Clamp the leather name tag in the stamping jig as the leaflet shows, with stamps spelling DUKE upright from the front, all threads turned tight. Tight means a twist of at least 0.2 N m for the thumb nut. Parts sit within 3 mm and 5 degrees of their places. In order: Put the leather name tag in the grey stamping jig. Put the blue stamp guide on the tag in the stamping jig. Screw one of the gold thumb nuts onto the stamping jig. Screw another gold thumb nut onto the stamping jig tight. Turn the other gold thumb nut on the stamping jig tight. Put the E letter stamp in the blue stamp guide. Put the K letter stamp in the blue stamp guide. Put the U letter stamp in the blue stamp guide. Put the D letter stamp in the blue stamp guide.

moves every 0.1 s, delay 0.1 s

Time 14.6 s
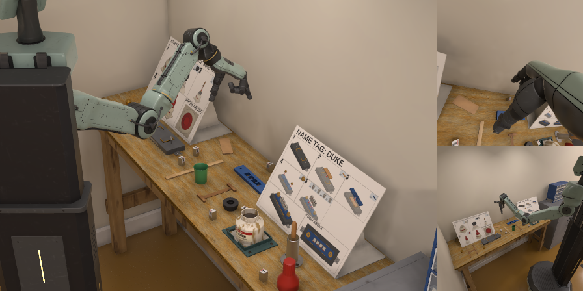C530 R516770801500600500599500514081t520487647i520621650m508552590r487548580e443758734

R500500497 B503500500
R500500497 B504500500
R500500496 B505500500
R500500494 B506500500
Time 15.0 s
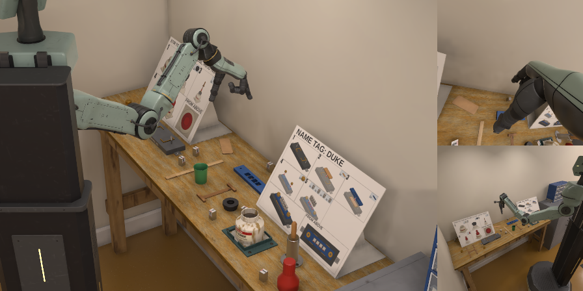C530 R516770801500600500599500514081t520487647i520621650m508552590r487548580e443759735

R500500492 B507500500
R499501491 B508500500
R499500491 B509500500
R500500490 B510500500
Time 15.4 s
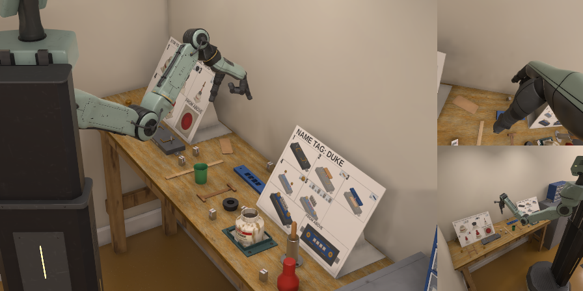C530 R516771801500600500599500514081t520487647i520621650m508552590r487548580e443761736

R501500488 B511500500
R500500487 B513500500
R500500487 B513500500
R500500487 B514500500
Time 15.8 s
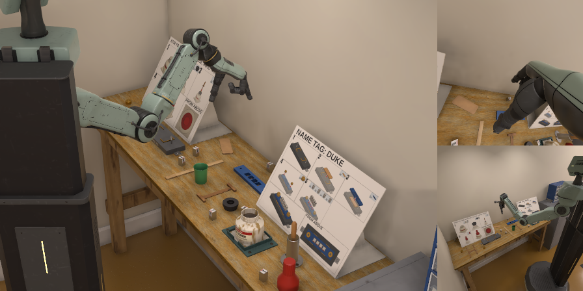C530 R516770801500600500599500514081t520487647i520621650m508552590r487548580e443764739

R500500485 B514500500
R500500484 B515500500
R500500484 B516500499
R500500484 B516500499
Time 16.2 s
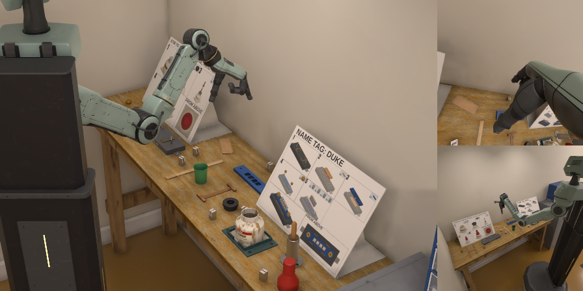C530 R516770801500600500599500514081t520487647i520621650m508552590r487548580e443767741

R500500485 B516500500
R500500483 B516500500
R499500483 B516500500
R499500483 B517500500
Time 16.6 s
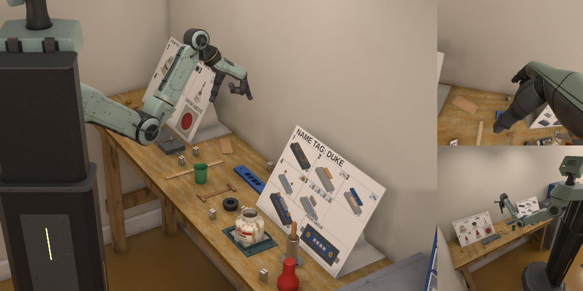C530 R516771800500600500599500514081t520487647i520621650m508552590r487548580e443771745

R500500484 B517500500
R500500484 B516500500
R500500484 B516500500
R500499483 B516500500
